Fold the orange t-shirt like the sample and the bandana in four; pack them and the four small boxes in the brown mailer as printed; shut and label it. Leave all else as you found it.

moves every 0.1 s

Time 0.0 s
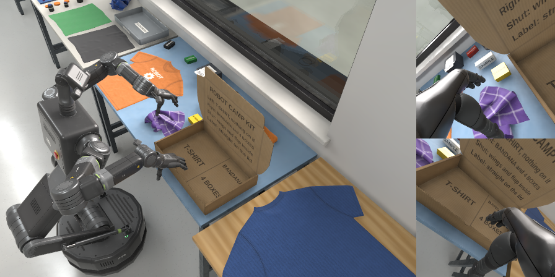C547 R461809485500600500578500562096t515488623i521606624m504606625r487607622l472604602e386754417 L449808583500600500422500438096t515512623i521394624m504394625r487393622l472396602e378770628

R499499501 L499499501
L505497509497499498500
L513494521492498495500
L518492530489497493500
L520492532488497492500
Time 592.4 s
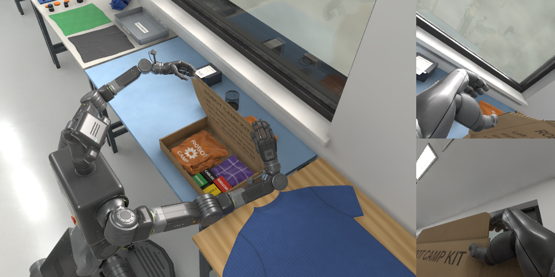C547 R549759500472489595485402485045t531525623i518584626m504587625r488592622l473593608e501792428 L478771607581526447445500416050t515485625i521421625m504420626r487420622l473418609e366782565

Rt485483502i503504500m500503500
Rt485482502i503504500 Lt500501500
Rt485483501i503504500 L495498498i500499500m500499500r500499500l500499500
Rt485484501m500501500 L488497496502499500500m500500499
L479496494504498500500t500503500i500497500m500497500r500497500l500497500
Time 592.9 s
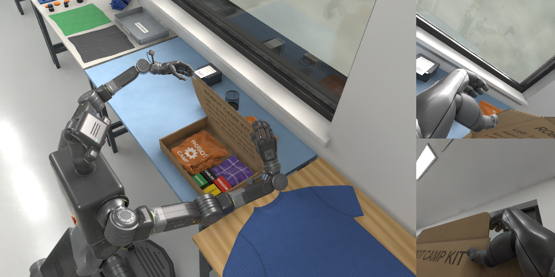C547 R549759500472489595485402484056t530517624i517587626m504590625r488592622l473593608e501792428 L475771606581527449446502416051t515486625i521420625m504420625r487419622l473417609e364782565

L471494492506498500500t500501500i500499500m500500499r500500499l500499500
Rt485487500i504503500 L469493490507497500500t500505500i500495500m500495500r500495500l500498500
L472492487508497500500t500501500i500499500m500499500r500499500l500498500
L478492484511496500500t500506500i500495500m500494500r500494500l500495500
R500500499 L484491482513496500500t500501500i501500500m500499500r500499500l500499500
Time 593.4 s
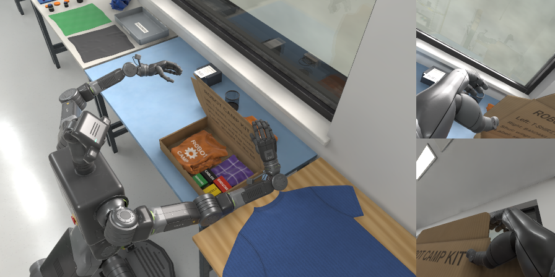C547 R549759500472489595485402484059t530514624i517588626m504590625r488592622l473593608e501792428 L461768601585534459452516414061t515491625i521415625m504415625r487414622l473411609e344777563

L489491480513495500500t500506500i500495500m500495500r500495500l500499500
R500500499501502497500 L492491478513495500500t500501500i500499500m500499500r500499500l500499500
L495491475513495499500t500505500i500495500m500495500r500495500l500496499
L497491474513496499500l500496499
L499491473512496500500t500505500i500495500m500495500r500495500l500496498
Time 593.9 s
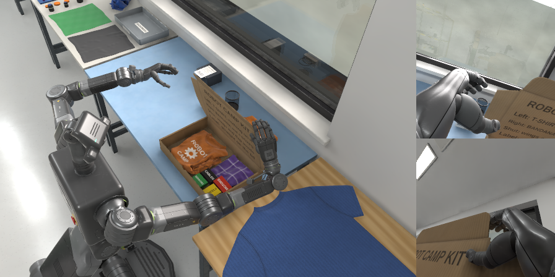C547 R549759500472489595485402484060t531514624i518588626m504590625r488592622l473593608e501792428 L458764589588542476460537416072t514496625i521410625m504410625r487409622l473408608e332770559

L502491472513495500500
L504491472514495500500t501504500i500496500m500497500r500497500l499496498
L506490473513495500500m500498500l499495498
L508490473513495499500t500504500i500497500m500497500r500497500l499494498
L510491474514495499500l499495498
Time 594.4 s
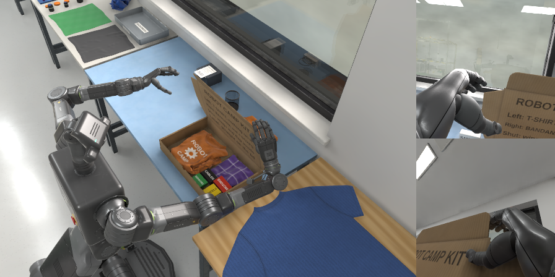C547 R549759500472489595485402484060t531514624i518588626m504590625r488592622l473593608e501792428 L461760576589545496468557424082t515502625i521405626m504405625r487404622l472405607e333772559

L511491475514494499500t500503500i500497500m500497500r500497500l499495498
L513491476514494500500
L515490474514495500500t500502500i500497500m500497500r500497500l500498499
L518490472513495500500e536518507
L520491470513495500500t500502500i500498500m500497500r500497500l500498499
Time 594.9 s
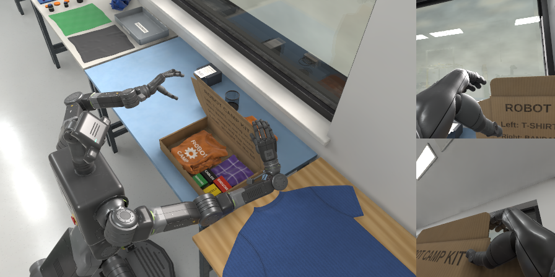C547 R549759500472489595485402484060t531514624i518588626m504590625r488592622l473593608e501792428 L469755563589543516476575438090t515506625i521400625m504401625r487401622l472401605e348782563

L522490468514495499500
L523491466514495499500t500502500i500498500m500497500r500497500l500498499
L524491465514495500500
L524491464514495500500t500503499i500498499m500497500r500498500l500498499e554509494
L524491465513494500500i500499500e553505492
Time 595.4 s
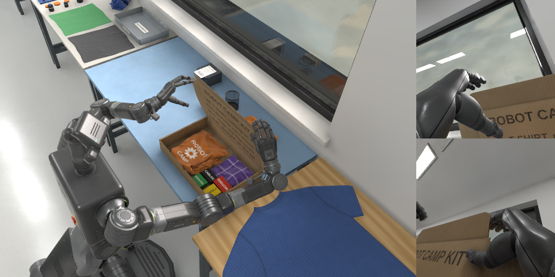C547 R549759500472489595485402484060t531514624i518588626m504590625r488592622l473593608e501792428 L481751546587536535481588457096t515509624i521398625m503397625r487397622l472398604e376791562

L524492466513494499500t500503499i500498499m501498500r500498500l500498499e550504489
L523494467513495499500e545503486
L522495468514495500500t500502499i500498499m500497500r500497500l500498499e541502485
L521496471514495500500m500498500e536500485
L522498475512496500500e531500486
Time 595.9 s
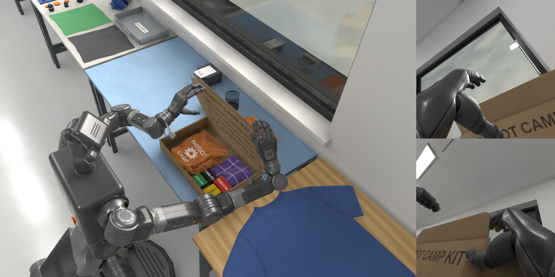C547 R549759500472489595485402484060t531513624i518588626m504590625r488592622l473593608e501792428 L494748530582524551485597479096t515512623i522395624m504394625r487393622l472396602e400792555

L525500481509497500500e527499486
L531502489507498500500e524498486
L538503498506498499500e522497487
L537506505504498499500e518498489
L530508509503499500500e511499493
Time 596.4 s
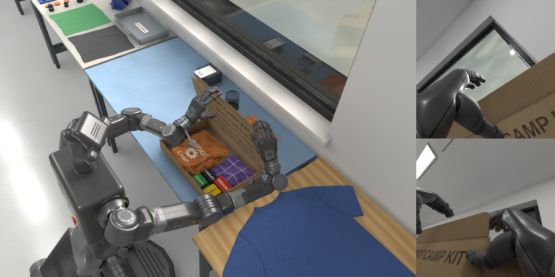C547 R549759500472489596485402485062t531512624i518589626m504590625r488592622l473593608e501792428 L512750528580518558486598489096t515512623i522395624m504394625r487393622l472395602e413791548

L521509511e504501496
L512511509e500503498
L506510506
L502505503
L500500501
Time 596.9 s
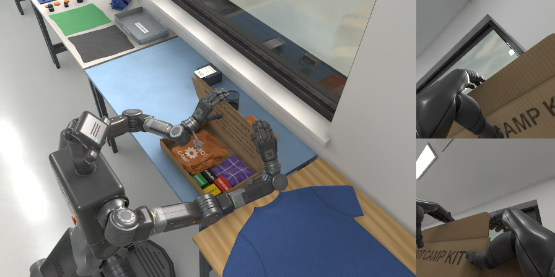C547 R549759500472489596485402485062t530512624i518589626m504590625r488592622l473593608e501792428 L517754532580517558486598490096t515512623i522395624m504394625r487393622l472395602e413792547

hold
hold
hold
hold
hold
L498499501
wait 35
L499502500
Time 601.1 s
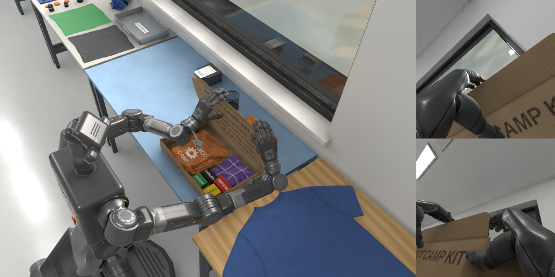C547 R549759500472489596485402485062t530512624i518589626m504590625r488592622l473593608e501792428 L517754532580517558486598490096t515512623i522395624m504394625r487393622l472395602e413792547

L499505499
L499506499
L499506500
L498506500
L498507499
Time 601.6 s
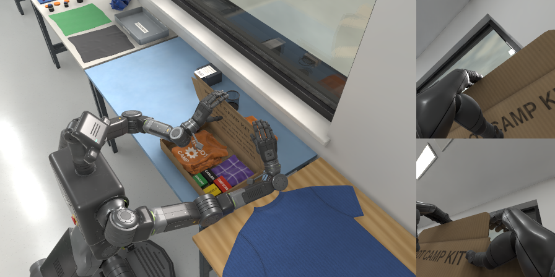C547 R549759500472489596485402485062t531512624i518589626m504590625r488592622l473593608e501792428 L517757532580517558486599490096t515512623i522392623m504394625r487393622l472395602e412794547

L498507499i499503502
R499500500 L499508499i499506502
L499509500i499508503
L499510500i499511504r501501500
L499511500i499513505
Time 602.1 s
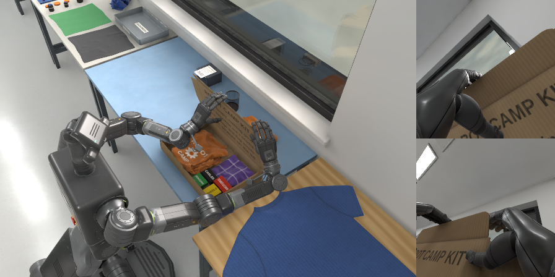C547 R549759500473489595484403484062t530512624i519589626m504590625r488592622l473593608e501792428 L516759531580516558487599490096t515512623i521386621m504394625r487391621l472395602e412796546

L499513500i499515505
L500514501i499517506r501503501l500502501
L501514501i499520507
Rt490499500i500496499m500497500r500495500l500498501 Li499521507r500504501l500502501
Rt494509500i500496500m500486500r500484500l500485501 Li499522507l500503502
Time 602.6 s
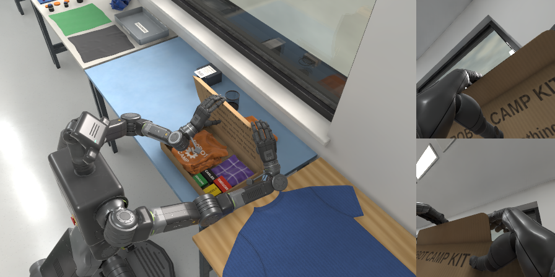C547 R549759500473489596483403484067t518506625i521589626m504590625r488591622l473592608e501792428 L515761530580516558487599490096t515512623i521388622m504394625r488394622l472396602e411798546

Rt497497500i500502500m500501500r500501500l500499501 Ll500501501
Rt499496500i500502500m500504500r500504500l500503499 L501507502r500499500l500499500
Rt499492500i500503500m500509500r500509500 Li500516504
Rl500503499
Rt500498500 Lr500499500
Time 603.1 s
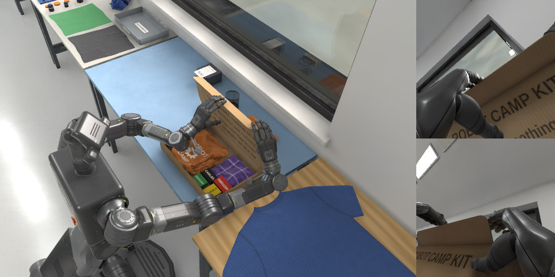C547 R549759500473489596483403484071t515504625i521590626m504591625r488591622l473588610e501792428 L515762531580516558487599490096t515512623i521397625m504394625r488394622l472397603e411798546

hold
hold
hold
hold
hold
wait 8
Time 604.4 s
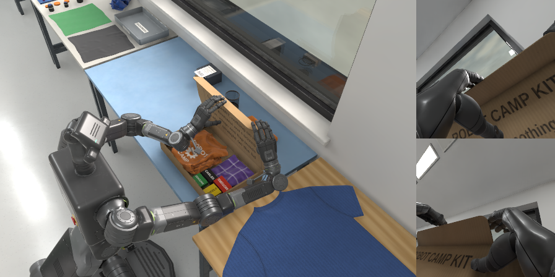C547 R549759500473489596483403484072t515503625i521590626m504591625r488591622l472592608e501792428 L515762531580516558487599490096t515512623i521398625m504394625r488393622l472397603e411798546

Li499511502
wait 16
Li500510503
hold
hold
hold
hold
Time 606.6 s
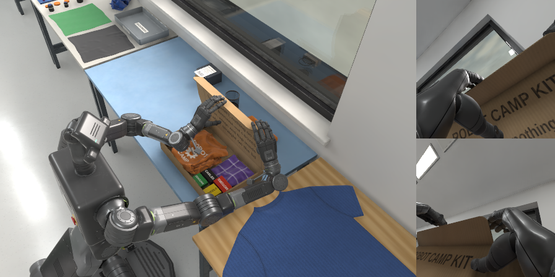C547 R549759500473489596483403484072t515503625i521590626m504591625r488591622l472592608e501792428 L515762531580517558487599490096t515512623i521398625m504394625r488393622l472397603e411798546

hold
hold
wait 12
Li499510502
hold
hold
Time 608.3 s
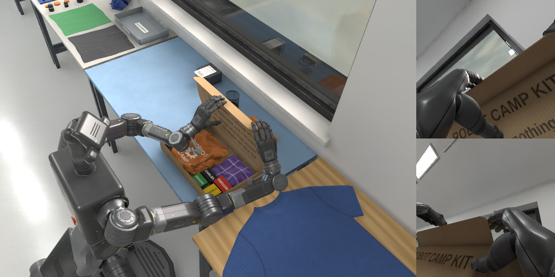C547 R549759500473489596483403484072t515503625i521590626m504591625r488591622l472592608e501792428 L516763531580517558487599490096t515512623i521400626m504394625r488393622l472397603e411798546

hold
Li500509502
Li500510502
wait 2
Li500510502
R500499498t500499500i500501500r500501500l500501500
R504498492
R508498484t500498500i500502500m500501500r500502500l500502499 Li499510502
R511498477t500499500l500502499
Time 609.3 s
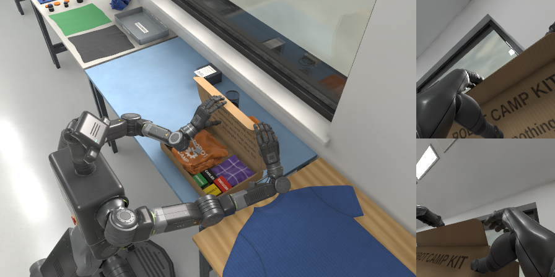C547 R552759495473489596483403484075t515502625i521592626m504591625r488593622l473592608e502791426 L515763531580517558487599490096t515512623i521400626m504394625r488393622l472397603e411798546

R513498473499500502500t500499500m500502500
R512497473495500506500m500501500
R509497475491501510500t500499500i500501500m500501500r500501500l500503499e498526477
R507497476490501512500e496529474
R506497477490501513500i500501500m500501500l499504499e496523475 Le500498501
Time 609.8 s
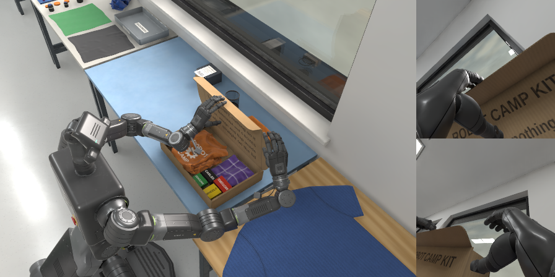C547 R558759481475497597498400496077t515500625i521593626m504593625r488594622l473594608e503798415 L516763531580517558487599490096t515512623i521401626m504394625r488393622l472397603e411798546

R505498479490501513500
R503498483490502512500t500499500i500501500m500501500r500501500
R501498487491502512500
R499497491493501510500l500502499
R498498495494501508500 Li500509502
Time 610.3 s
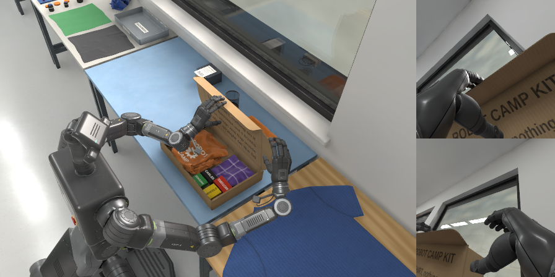C547 R560758474477508597519403513079t515499625i521594626m504594625r488595622l473594608e501806404 L516763531580517558487599490096t515512623i520401626m504394625r488393622l472397603e411797546

R497499498496500505500
R498499500498500502500
Li500509502
hold
Li500509502
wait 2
R498499501
R498499502
